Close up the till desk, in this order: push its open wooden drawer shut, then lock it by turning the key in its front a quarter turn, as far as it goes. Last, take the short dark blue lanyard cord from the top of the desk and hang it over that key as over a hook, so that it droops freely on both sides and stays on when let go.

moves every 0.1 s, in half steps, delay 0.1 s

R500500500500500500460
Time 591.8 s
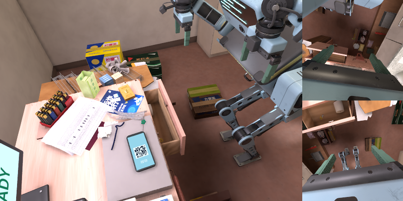C547 R526627462499600499476501597110e541609528 L576612379501600500524500403110e637585343

R498516491499500506460
R496540476496500516460
R493564461494500523460
R492582451492500531470
R491592444491500535500
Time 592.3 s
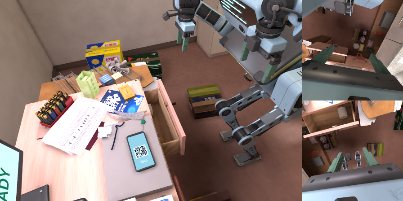C547 R524637456486599496476500597052e539611529 L576612379501600500524500403110e637585343

R492592442491500537500e474538481
R492592442491500537500
R492592442491500537500
R492592442491498537500e473548452
R492590442491498537500e472554446
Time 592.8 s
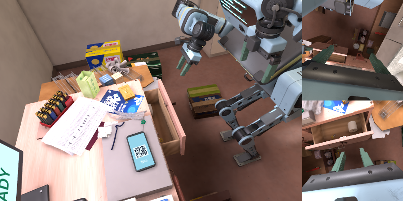C547 R522662440453588489476499597044e533620522 L576612379501600500524500403110e637585343

R489588446489500534500
R490586448489500536500
R488584458492500533500
R483586467493500529500e494536443 Le500498500
R480576481494500525500e496530460
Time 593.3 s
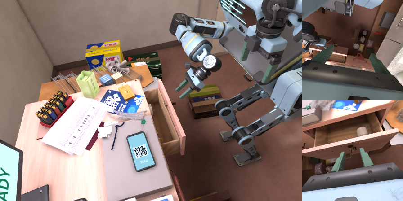C547 R519687426428567482476500597044e528633506 L576612379501600500524500403110e637585343

R483562492495500519500e497530470
R488540497497500512500e498522483
R494516499e500510494
Re500502500
hold
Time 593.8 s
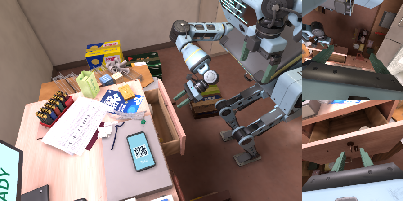C547 R516698424421557480476500597044e527639499 L576612379501600500524500403110e637585343

hold
hold
R483498494498500508500
R464496489496500516500
R454496485495500519500
R452496484494500523500
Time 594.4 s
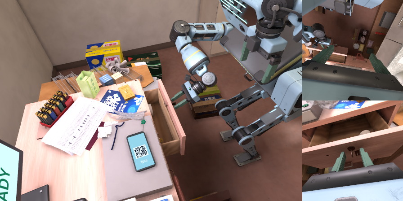C547 R511698422416551479476500597044e527639498 L576612379501600500524500403110e637585343

R444496484493500527500
R432498483492500533500
R428500482491500535500
R430502483491500535500e511494457
R432500483491500535500e527462426
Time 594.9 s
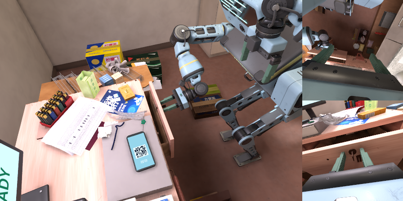C547 R495698418406524477476500597044e527643494 L576612379501600500524500403110e637585343

R436498484492500533500e536460414
R448496487494500525500e529482435
R459498492496500516500e518496459
R468498494e509500480
R475502494
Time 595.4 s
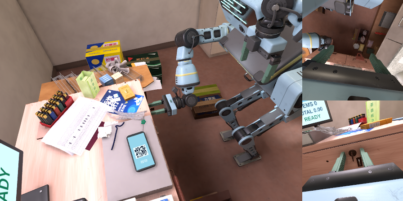C547 R480697414403499476476500597044e534637477 L576612379501600500524500403110e637585343

hold
R483500496
hold
hold
R502502500500500500484
R519502505
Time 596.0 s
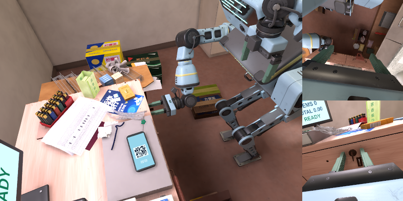C547 R480697414403500476476500597044e535637476 L576612379500600500524500403110e637585343

R523504506
hold
hold
hold
hold
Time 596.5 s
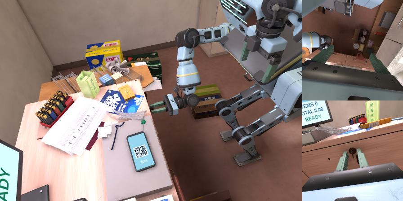C547 R483697415403500476476500597028e535637476 L576612379501600500524500403110e637585343

hold
R500500500500500500472
hold
hold
hold
hold
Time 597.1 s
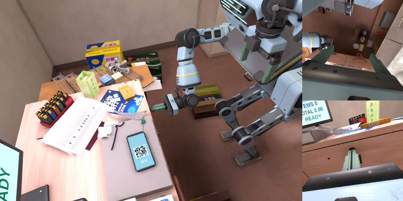C547 R483698415403500476476500597002e535637476 L576612379501600500524500403110e637585343

hold
R500500500514500503500
R500500500537500509500e503496495
R500500500562500515500e500500500
R500500500583500521500e500500500
R500500500595500524500e507494489
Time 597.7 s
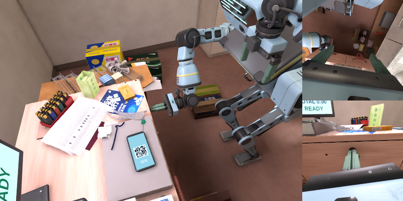C547 R483698415403500476477466591002e535637475 L576612379501600500524500403110e637585343

R500500500599500525500e507494489
R500500500601500525500e497504503
R500500500601500525500e494508509
R500502500591500523500e497504505
R500502500576500519500e498506501
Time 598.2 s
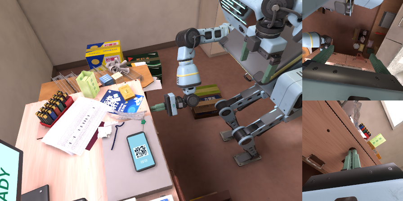C547 R483697415403500476492407535002e535636475 L576612379501600500524500403110e637585343

R500502500552500513500e497504505
R500502500525500506500
hold
hold
hold
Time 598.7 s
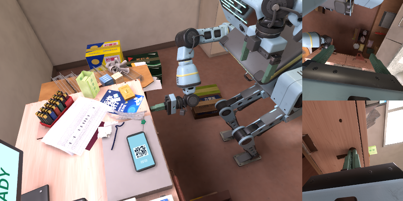C547 R483697415403500476501400498002e534637476 L576612379501600500524500403110e637585343

R500502500508500502526
hold
hold
hold
hold
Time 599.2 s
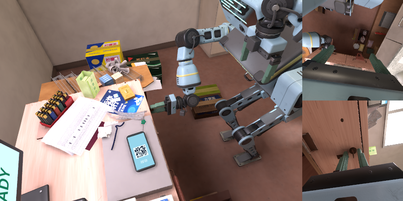C547 R483698415403500476501400495028e535637476 L576612379501600500524500403110e637585343

hold
R512500503
R535498509
R550492523496500493500
R548484547488502483500e486468548
R532478570481504470500
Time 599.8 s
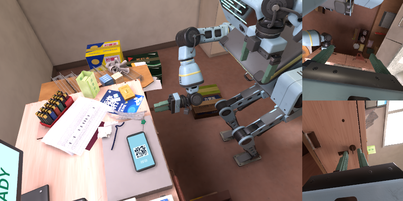C547 R489697418403502475499400496028e535635477 L576612379501600500524500403110e637585343

R515474582474504463500
R504468585471504458500
R499468586470502455500
R500470582469502457500e507474662
R501470579471504458500e513510670
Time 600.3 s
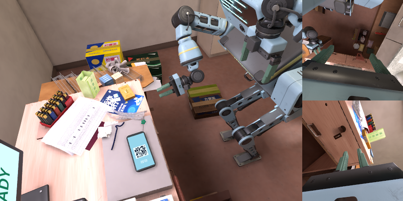C547 R494690439408529475466408519028e532621507 L576612379501600501524500403110e638585343

R501472570476502463500e522532662
R500476558481502470500e525534630
R501484539484502480500e522528586
R500492518
R501500504499500498500
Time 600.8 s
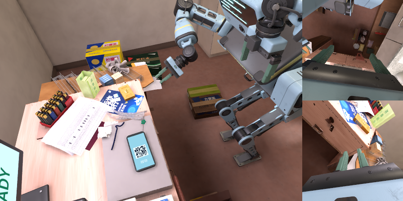C547 R494682456419550468441429538028e537627546 L576612379501600500524500403110e637585343

hold
hold
R500496500e498508508 L502496500
R500482500e496528516 L502482500e511478507
R500464500500500502500e497534522 L504466501e516458512
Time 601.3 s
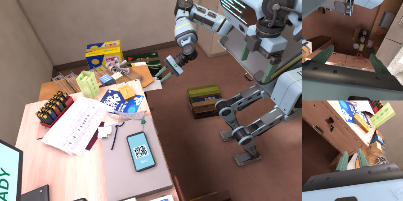C547 R494682456420550468440429538028e537628546 L576612379501600500524500403110e637585343

R500454500e501528519 L503454503500500502500e515448514
R500458500e503522513 L500456500e510450511
R498470500e504526509 L497468497e504456507
R498486500500500498500e502538507 L494484499500500498500e499472504
Re500536502 L496496499
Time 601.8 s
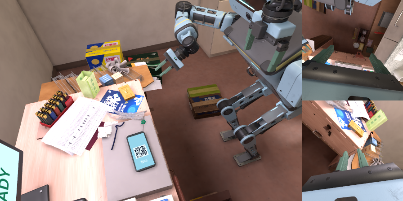C547 R494671456419550468441429538028e537635551 L576601379500600500524500403110e641572346

R500502500
hold
hold
hold
hold
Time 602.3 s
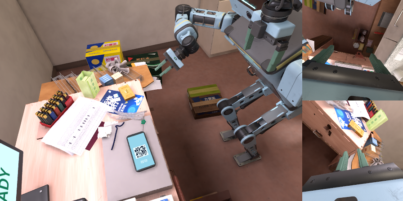C547 R494671457420550468441429538028e537640551 L576601379501600501524500403110e640571346

L498502500500502500500
L499502498500506502500
L497502495501510504500e506500500
L495502495500514506500
R500500500 L496502493500518506500e511500499
L494504490500522506500
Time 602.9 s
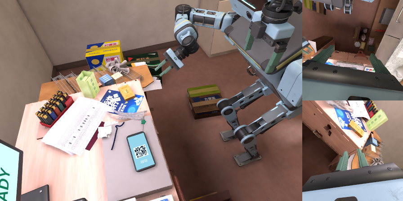C547 R494671457420550468441429538028e537640551 L575602378498600501517501401110e641572346

L492504490500526508500e514504495
L491506487500530510500e517502498
L489506487497534512500e518504494
L489506485497536514500e518506492
L488506483496540516500e521508491
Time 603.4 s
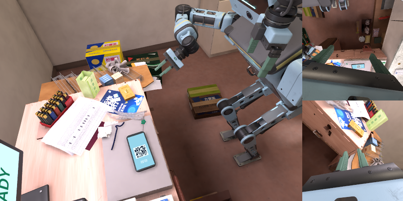C547 R494671457420550468441429538028e537639551 L573603375490599502490501400110e645573344

L488504483494542515500e521508491
L488506483492544517500e521508491
L486506480489548518500e523510489
L487506478487550517500e523510489
L486506480487550517500e523512489
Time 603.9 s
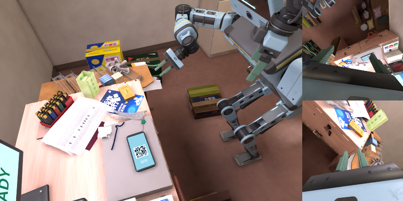C547 R494671457420550468441429538028e537640551 L569605370476597503452491413110e651575342

L486504482485550519500e523512489
L486504480481552520500e523512489
L486506480479554519500e523514489
L486506480479554519500e521514489
L488504481477552519500e521514489
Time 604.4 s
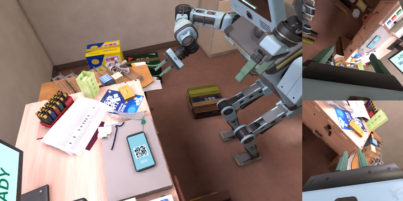C547 R494671457420550468441429538028e537640551 L565606365460592505420468449110e657578339

L488504483474550520500e521516489
L487504484474550520500e519516488
L489502487473548518500e519516490
L491502487473546518500e519514490
L491504487473544518500e519514490
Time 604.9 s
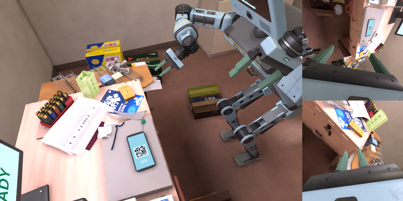C547 R494671456420550468441429538028e537640551 L562608360446584507416445504110e663583335

L491502487473540518500e517514490
L492502492473538518500e515516491
L491500494473536516500e514514493
L493502494476532515500e512512493
L493500494478528515500e510512492
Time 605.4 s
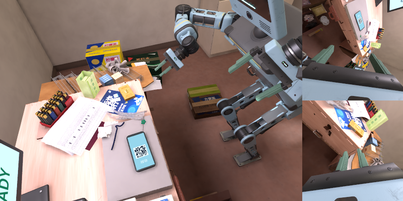C547 R494671457420550468441429538028e537640551 L559608358436576509434439544110e666587333

L495502495478526513500e510510494
L497502497481522510500
L497500497484518508500e505508495
L497500497485516509500e506504500
L498500500488512507500
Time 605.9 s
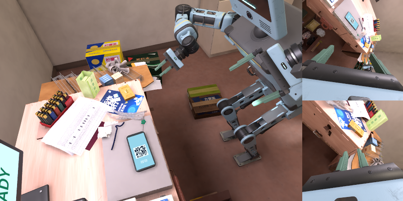C547 R494671456420550468441429538028e538639551 L558609356430571510453444568110e668590331

L498500500493508504500
hold
L500500500500502500500e501498502
hold
hold
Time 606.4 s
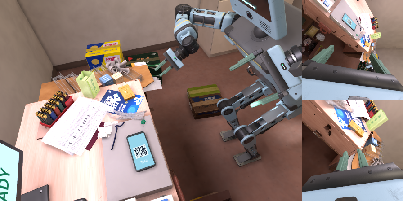C547 R494671456420550468441429538028e538639551 L558609356428569511460446575110e669590330

hold
hold
L499500496
L501500488501498502500
L504500476503496503500
L506500467505494503500
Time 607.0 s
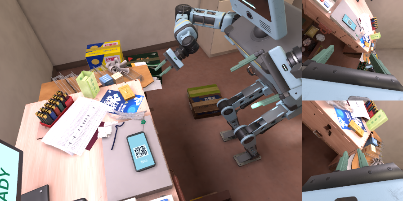C547 R494671457420550468441429538028e538639551 L558609355427568511460445574110e669591330

L506504458507492504500
L508508452509490504500
L507510446511490505500
L506516442513488505500
L503524439515488506500e506562468
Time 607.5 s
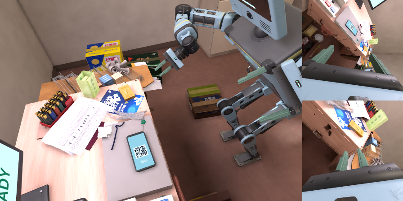C547 R494671457420550468441429538028e538639551 L560611342424564511457438565110e673600325

L500530440516490504500e498570465
L495538445516492502500e490572465
L487546452516494502500e482576465
L477554461516494500500e473574467
L467558473515496498500e463574468
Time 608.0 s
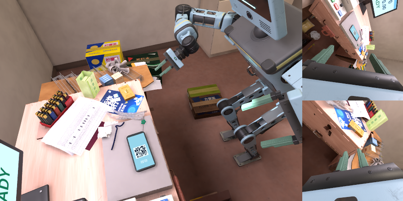C547 R494671457420550468441429538028e538639551 L558621328421559515455427552110e671620315

L458562486513500497500e448572470
L449564500511504497500e437568472
L438562516508506494500
L430558534504508493500e412554480
L426552548500510492500e408538488
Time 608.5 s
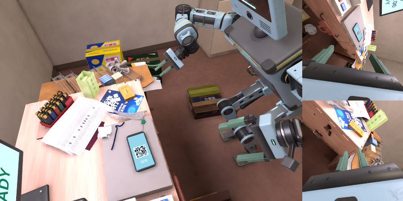C547 R494671456420550468441429538028e538639551 L544638328424561523453424545110e656639308

L425542562496512493500e402526496
R500500500 L424536574490514491500e396514503
L424532580485514492500e397502509
L430522584481514493500e399488516
L435516587477514494500e402476523
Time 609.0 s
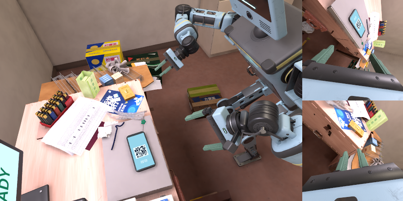C547 R494672456420550468441429538028e537639551 L523648347432569526454432557110e629645307

L440508584472512497500e406464530
L447502582467510498500e411456536
L453498575465508500500e420448540
L459492566465508502500e432448541
Re500498500 L465488559464506503500e439442545
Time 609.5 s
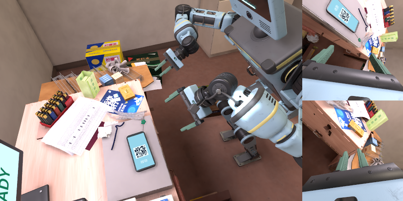C547 R494671456420550468441429538028e537639551 L508649368436576512459454579110e604635316

L469488550464504505500e449440547
L471482540465502508500e460440546
L477480533467502508500e467448543
L481478528469500509500e473452541
L482480522471500507500e478456540
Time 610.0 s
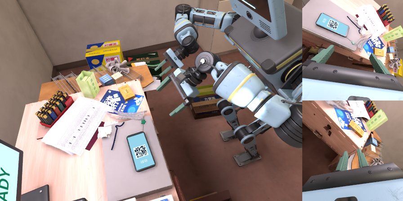C547 R494671456420550468441429538028e537639551 L501645380432572488464480591110e590619328

L485482517476500506500e483462535
L488482514480500507500e489468528
L492486508484498506500e492476523
L495488505488498505500e496482516
L497494505493500502500e497488512
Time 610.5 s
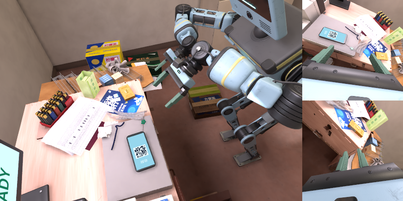C547 R494671456420550468441429538028e537639551 L497640384428564474463497593110e586609337

hold
L500500500
hold
hold
L481512493500498500460e483526502
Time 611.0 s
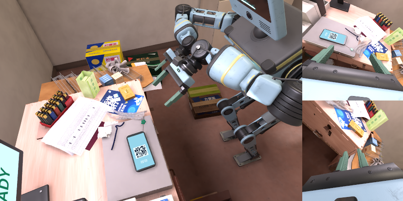C547 R494671456420550468441429538028e537639551 L497639384427563473464498593110e586608339

L459526484500496500460e472540505
L438542474500494498460
L427546470499492498460
L422550466498490500463
L420548466500490500500
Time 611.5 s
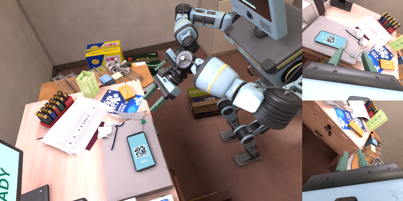C547 R494671456420550468441429538028e537639551 L483648378430564469459499591050e579616342

L422548466500490500500
L425548469498492500500
L438538474498494500500
L455528481500496500500
L478512490500498500500
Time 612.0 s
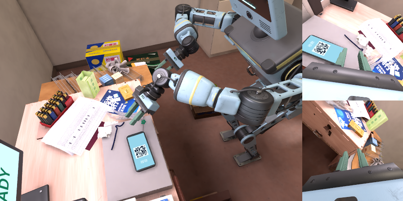C547 R494671456420550468441429538028e537639551 L464660371433565463452500588034e569625352

hold
hold
L500500500
L497502497500498502497e499494504
L480514489497496503500
L462524480497494505500
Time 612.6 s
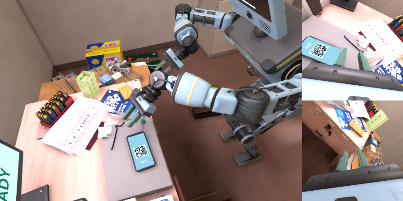C547 R494671456420550468441429538028e537639551 L462661370433564462451500587032e568626355

L447536472496490507500
L443538471496490509500
L456538479494492507500
L471534485497496505500
L486532490499498504500
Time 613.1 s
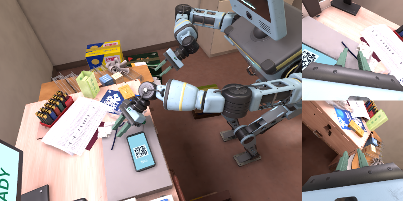C547 R494671456420550468441429538028e537639551 L449670363433559455444500583031e561636368

L495528495
L498516500
hold
L500512500500500498500
L500512500
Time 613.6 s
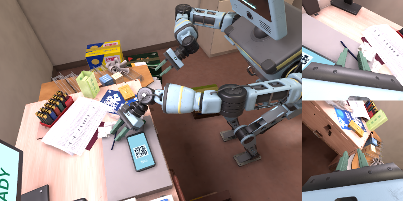C547 R494671457420550468441429538028e537639551 L447674362432557454444500583031e560639371

L500510500502500499469
hold
L500506500
hold
hold
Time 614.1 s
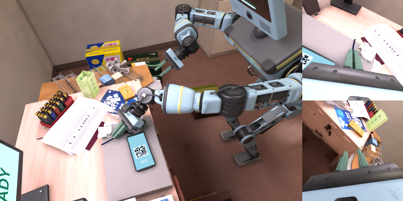C547 R494671456420550468441429538028e537639551 L447674362432557454444500583004e560639371

L500506500
hold
L500506502500500498500
hold
hold
L500506500500500498510
